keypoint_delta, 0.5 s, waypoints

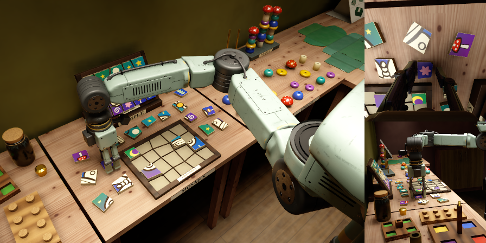R -197 704 572, 1 100 0, -60 0 80, 47. Base. Camera 1418, 2 69 73, 100 -3 0

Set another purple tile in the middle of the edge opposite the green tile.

R500502500489500514511500485 B500500500
